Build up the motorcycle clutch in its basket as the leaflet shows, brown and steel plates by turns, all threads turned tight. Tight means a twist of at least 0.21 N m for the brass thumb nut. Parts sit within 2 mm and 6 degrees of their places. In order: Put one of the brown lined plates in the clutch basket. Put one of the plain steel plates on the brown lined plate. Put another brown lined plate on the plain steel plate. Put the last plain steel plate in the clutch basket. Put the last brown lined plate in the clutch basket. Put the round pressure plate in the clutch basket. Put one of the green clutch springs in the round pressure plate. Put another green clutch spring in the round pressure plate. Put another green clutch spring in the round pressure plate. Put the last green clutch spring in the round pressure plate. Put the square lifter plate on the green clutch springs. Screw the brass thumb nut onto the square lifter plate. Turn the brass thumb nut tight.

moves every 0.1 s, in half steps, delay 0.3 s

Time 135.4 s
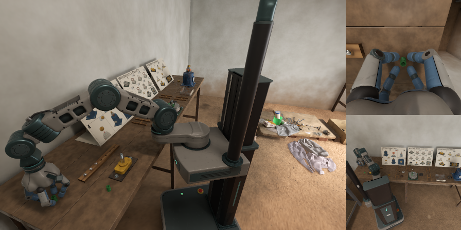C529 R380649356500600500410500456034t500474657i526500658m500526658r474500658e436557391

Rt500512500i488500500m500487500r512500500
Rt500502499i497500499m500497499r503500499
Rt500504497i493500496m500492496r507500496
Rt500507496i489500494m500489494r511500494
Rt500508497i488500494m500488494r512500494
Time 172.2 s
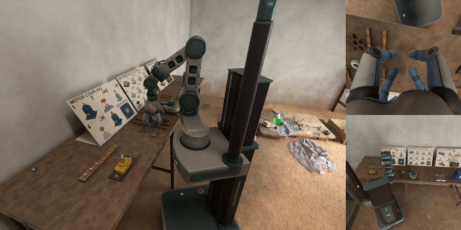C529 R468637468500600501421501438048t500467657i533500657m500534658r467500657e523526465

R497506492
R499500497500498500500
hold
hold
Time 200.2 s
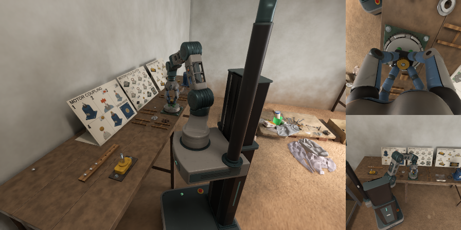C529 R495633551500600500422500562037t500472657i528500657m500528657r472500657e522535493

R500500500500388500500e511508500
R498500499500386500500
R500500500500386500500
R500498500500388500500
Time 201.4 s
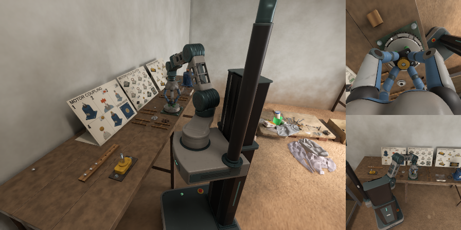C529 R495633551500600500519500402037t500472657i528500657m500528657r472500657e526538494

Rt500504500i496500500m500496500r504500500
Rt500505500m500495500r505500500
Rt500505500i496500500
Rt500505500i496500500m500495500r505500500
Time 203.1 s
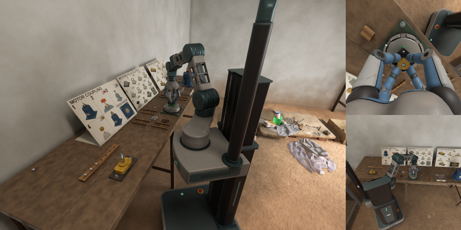C529 R495633551500600500446500416025t500478657i523500657m500522657r478500657e525536493

R498498499500612500500
R498498499500612500500
R498498499499612502500
R498498499499612502500e498500499
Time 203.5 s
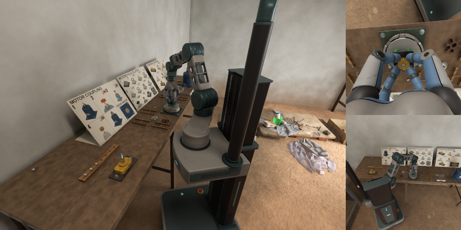C529 R495633551500600500401500483025t500478657i523500657m500522657r478500656e524536493

R498498499500612500500
R498498499500612500500
R498498499500612500500
R498498499500612500500
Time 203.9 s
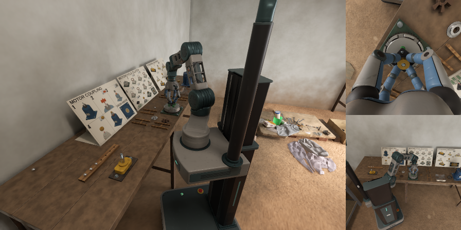C529 R495633551500600500421500561025t500478657i523500657m500522657r478500656e522535493

R498498499500612500500
R498498499502612501500e496496498
R498498499502612501500
R499498502499612502500
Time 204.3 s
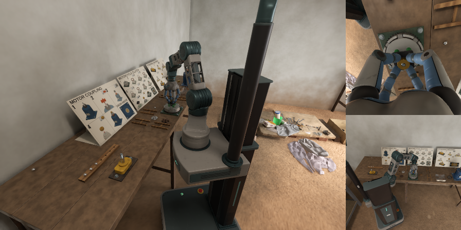C529 R495633551500600500491500600025t500478657i523500657m500522657r478500657e520534492

R499498502500612500500
R499498502500612500500
R500498500502614501500
R500498500502614501500e492498494
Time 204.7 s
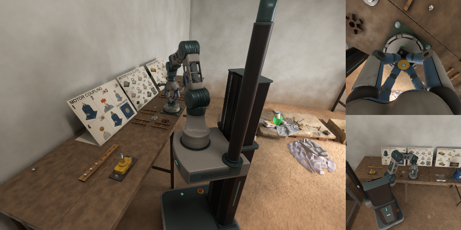C529 R495633551500600499567500574025t500478657i523500657m500522657r478500657e518533492

R500498500500612500500
R500498500500612500500
R500498500500614500500
R500498500500608500500t500509496i486500494m500485493r514500494e488498497
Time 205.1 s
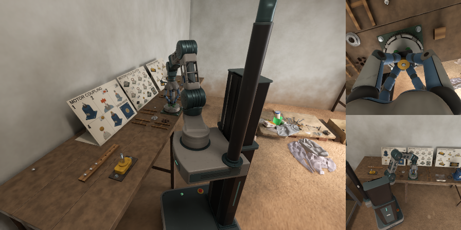C529 R495633551500600500600500501025t500478657i523500657m500522657r478500657e515533491

R500498500500570500500t500504499i495500498m500494498r505500498
R500498500501528498500t500499500i501500500m500501500r499500500
Rt500497500i503500500m500503500r497500500
R500500500t500496500i503500500m500504500r496500500
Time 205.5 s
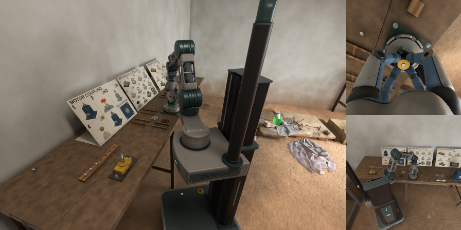C529 R495633551500600500572500430026t500478657i523500657m500523657r478500657e513532491

hold
Rt500498500
hold
R500500500500496500500t500499500i501500500r499500500
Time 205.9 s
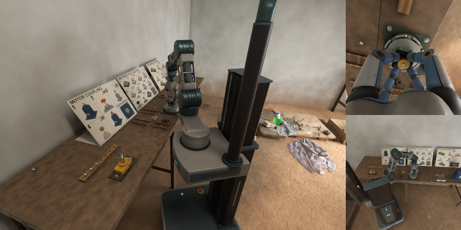C529 R495633551500600500568500426033t500474657i526500657m500526657r474500657e512532491

R500500500500458500500t500499500m500501500r499500500
R500500500500416500500t500499500i501500500r499500500
R501500498500392500500t500499500i501500500
R500500500500388500500e520502504
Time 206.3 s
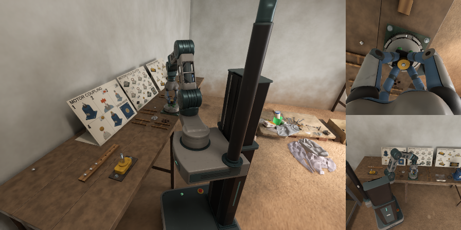C529 R495633551500600500576500435036t500473657i527500657m500527657r473500657e513532491

R500500500500388500500
R502500501498388499500
R500500500498388499500
R498500499500388500500
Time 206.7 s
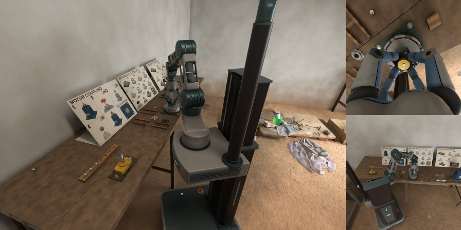C529 R495633551500600501600500510037t500472657i528500657m500528657r472500657e516533491

R501500498500388500500e519504502
R501500498500386500500
R502500501500388500500
R499500502500388500500
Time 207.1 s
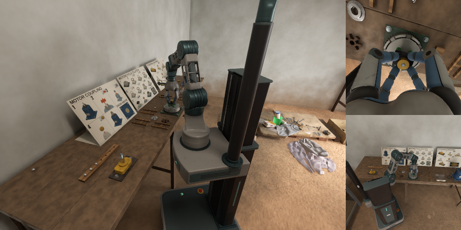C529 R495633551500600501560499580037t500472657i528500657m500528657r472500657e518533492

R498500499498388499500
R500500500498388499500
R500500500500388500500
R500500500500388500500e514506502
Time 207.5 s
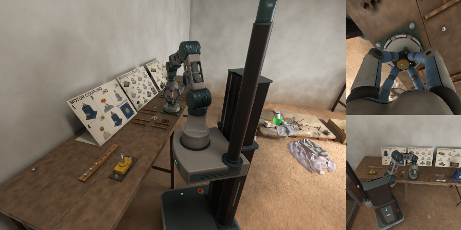C529 R495633551500600500482500598037t500472657i528500657m500528657r472500657e520534493

R500500500500388500500r499500500
R500500500500388500500
R498500499500386500500
R500500500500386500500
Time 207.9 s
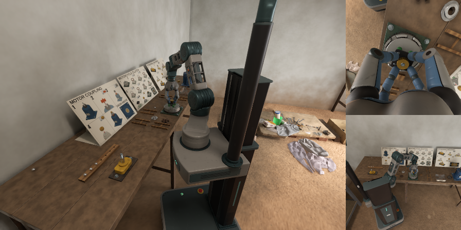C529 R495633551500600500415500553037t500472657i528500657m500528657r472500657e523535493

R500500500500388500500
R500500500500388500500
R500500500500388500500e512508499
R500500500500388500500
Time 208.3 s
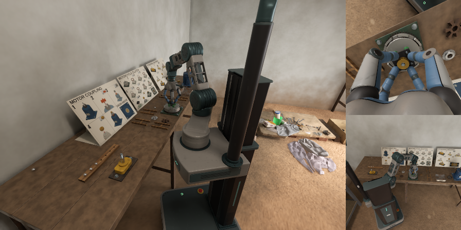C529 R495633551500600500404500473037t500472657i528500657m500528657r471500657e524536493

R501500498500388500500
R498500499502388501500
R500500500502388501500
R502498501500392500500
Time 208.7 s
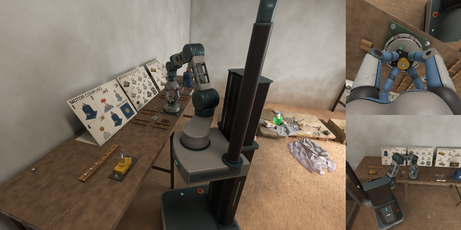C529 R495633551500600500455500411037t500472657i528500657m500528657r471500657e525537494

R500500500500428500500
hold
R500500500500496500500
hold
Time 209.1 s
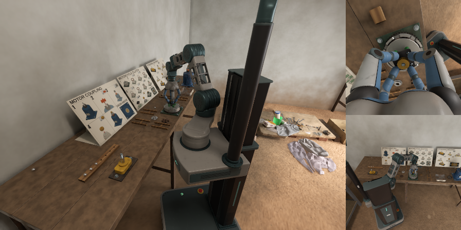C529 R495633551500600500524500403037t500472657i528500657m500528657r471500657e526538493

hold
Rt500504500i496500500m500496500r504500500
hold
Rt500504500i499500500m500496500r504500500
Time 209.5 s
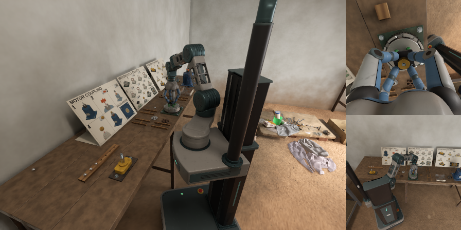C529 R495633551500600500526500403037t500472657i528500657m500528657r471500657e526538494

R500500500t500499500i501500500m500501500r504500500
Rr504500500
Rr504500500
Rt500505499i493500498m500492498r505500498
Rt500510496i485500494m500484494r512500494
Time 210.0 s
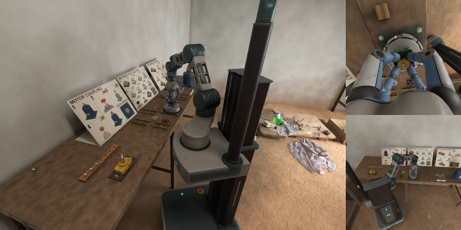C529 R495633551500600500526500403032t500475657i527500658m500526657r476500657e526538494

Rt500514494i479500490m500479490r518500490
Rt500507497i488500495m500488495r512500494
R500500500500504500500i489500495
R500498500500538500500
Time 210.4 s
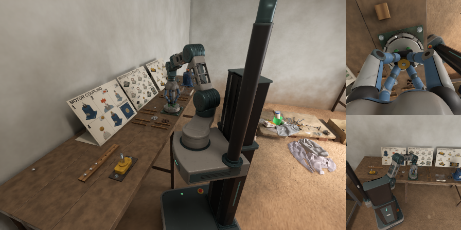C529 R495633551500600500526500403026t500478656i523500656m500523657r479500657e526538494

R500500500500580500500e503500499
R500500500500600500500t500507497i488500495m500487494r512500494
R501500498500604500500t500509496i486500494m500485493r514500493
R500500500500606500500t500510496i485500493m500483492r516500492
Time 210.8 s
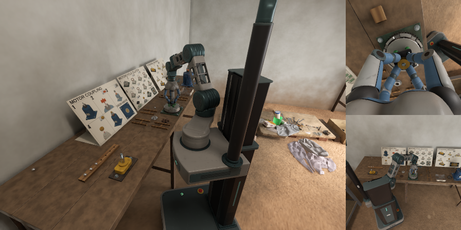C529 R495633551500600500497500400026t500478656i524500656m500523657r479500657e526538494

R501500498500606500500t500510495i484500492m500482491r517500491
R501500498500604500500
R501500498500604500500e497500501
R501498498500606500500
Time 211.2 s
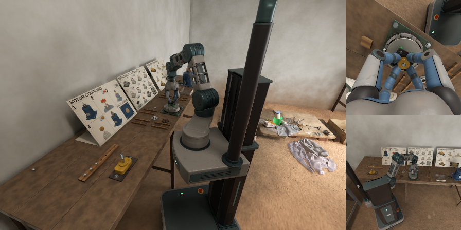C529 R495633551499600500428500430026t500478656i523500656m500522656r479500656e525536493

R501498498500606500500
R498500499498606499500
R499498497498604499500
R499498497500604500500
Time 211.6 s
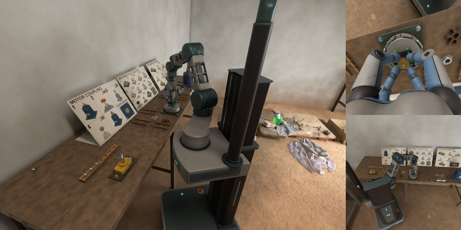C529 R495633551500600501400500500025t500478656i523500656m500522656r479500656e524536493

R498498499500604500500e496498498
R498498499500604500500
R498498499500604500500m499483492
R498500499500606500500m499483492
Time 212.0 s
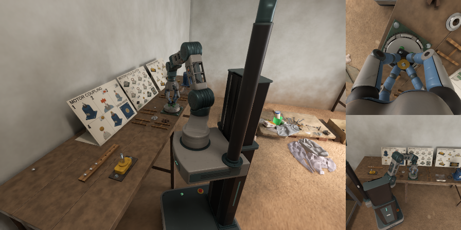C529 R495633551500600500428500570025t500478656i523500656m500522656r479500656e522535493

R498500499500606500500m499483492
R498500499500606500500m499483492r516500492e496498498
R498498499502604501500m499483492r517500492
R498498499501590503500m498483492
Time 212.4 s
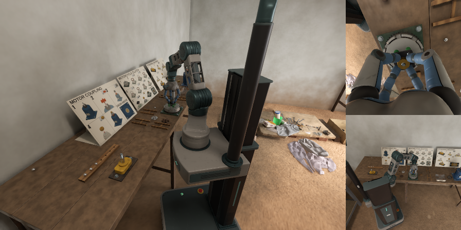C529 R495633551500600500497500600025t500478656i523500656m500522656r479500656e520534493

R497500501499576502500t500506498i490500496m498488495r511500495
R497498501500568500500t500507497i488500495m498486493r513500493
R497498501500568500500t500509496i486500494m498484492r515500492
R497500501500568500500t500511495i484500492m498482491r518500491
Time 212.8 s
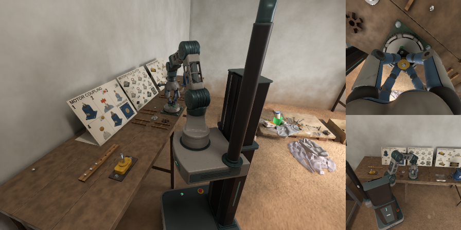C529 R495633551500600500559500580026t500478656i523500656m500522656r478500656e519534492

R498500499500564500500m498483491
R498500499500550500500i485499493m498483492r517499492
R498500499500534500500m498483491
R498500499500526500500i485499493m498483491r517499492
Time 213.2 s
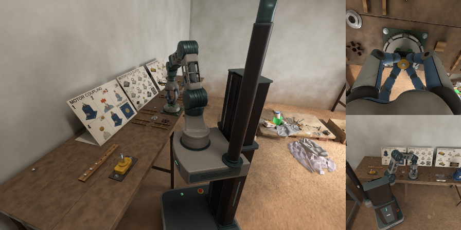C529 R495633551500600500590500544026t500478656i523500656m500522656r478500656e517533492

R498500499500524500500i485499493m497483492r517499492
R498500499500524500500i485499493m497483492r517499492
R499500502500524500500i485499493m497483491r517499492
R499500502500524500500i485499493m497483491r517499492e504500500
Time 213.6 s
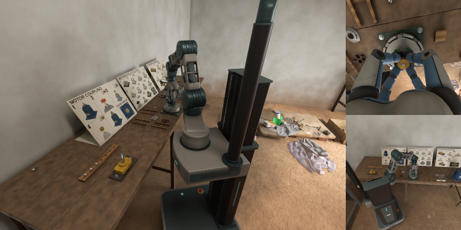C529 R495633551500600500597500524026t500478656i523500656m500522656r478500656e516533492

R498500499502524501500i485499493m497483491r517499492
R500500500502524501500i485499493m497482491r517499492
R499500502500524500500i485499493m497482491r518499491
R499500502500524500500i485499493m497482491r518499491
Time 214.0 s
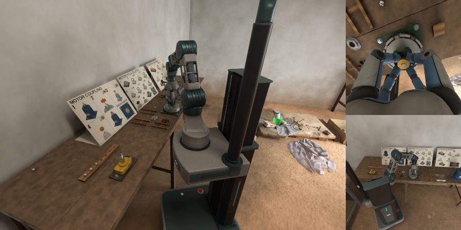C529 R495633551500600500600500508026t500478656i523500656m500522656r478500656e516533492

R500500500500496500500i485499493m497482491r517499492
Ri485499493m497482491r517499492
Ri485499493m497482491r518499491
Ri485499493m496482491r518499491
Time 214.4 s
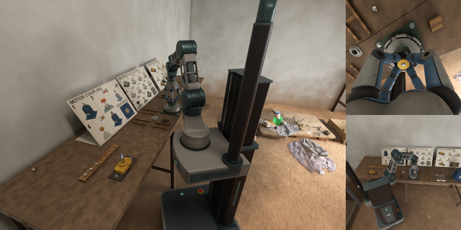C529 R495633551500600500600500500026t500478656i523500656m500522656r478500656e516533491

Ri486499493m496482491r518499491
Rt500508497i489499495m497487494r514499494
Rt500503499i496500498m499495498r505500498
Rt500499500i501500500m500501500r499500500
Rt500497500i503500500m500503500r497500500
Rt500497500i503500500m500503500r497500500
hold
Ri501500500
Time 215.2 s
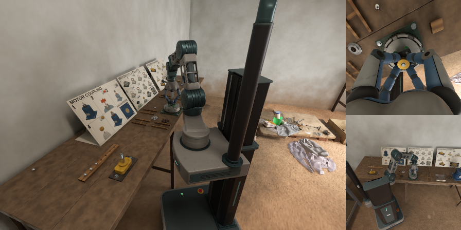C529 R495633551500600500600500503030t500476656i525500656m500524657r476500657e516533492

hold
R500498500t500495500i505500500m500506500r492500500
R500490500t500493501i507500501m500507501r489500501
R500478500t500493501m500507501r491500501
R500458500t500484501i516500501m500516501r484500501
R501438498t500485500i515500500m500515500
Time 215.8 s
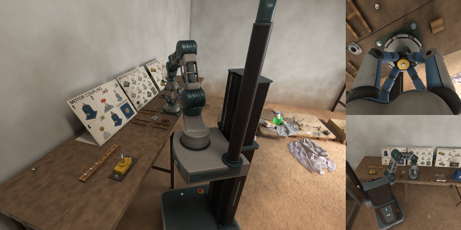C529 R495633551500600500600500502041t500470657i530500657m500530657r469500657e516533491

R504424495t500489500i512500500m500512500
R507422494i506500500
R510432493
R512448492
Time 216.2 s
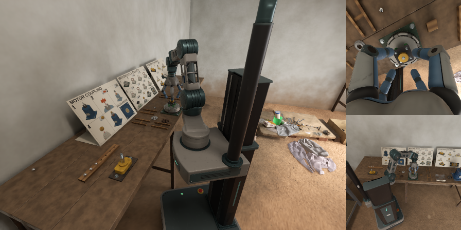C529 R495621551500600501600500503072t500454657i545500657m500545658r455500658e517531486

R508466492
R505480493e510498493
R502490496
hold
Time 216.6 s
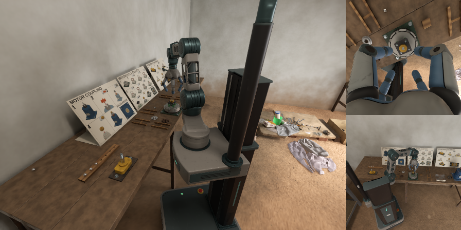C529 R497609549500600500600500502075t500453657i547500657m500547658r453500658e519529482

hold
hold
hold
hold
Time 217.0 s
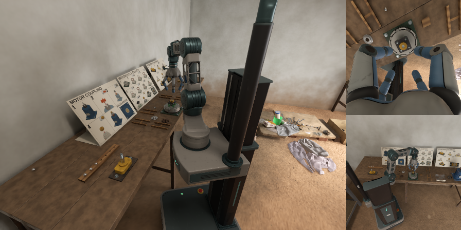C529 R497608549500600500600500502075t500453657i547500657m500547658r453500658e520529481

hold
hold
hold
hold
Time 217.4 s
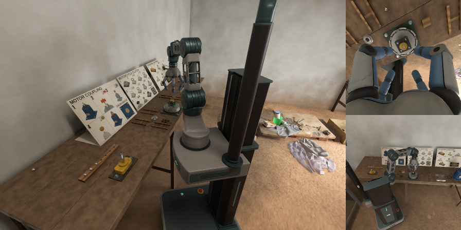C529 R497608549500600500600500502075t500453657i547500657m500547658r453500658e520529481

hold
hold
hold
hold
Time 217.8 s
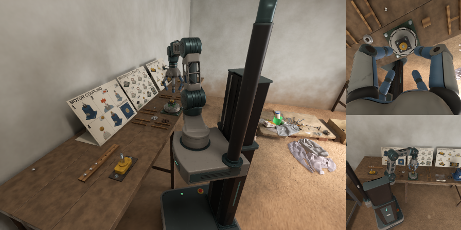C529 R497608549500600500600500502075t500453657i547500657m500547658r453500658e520529481

done
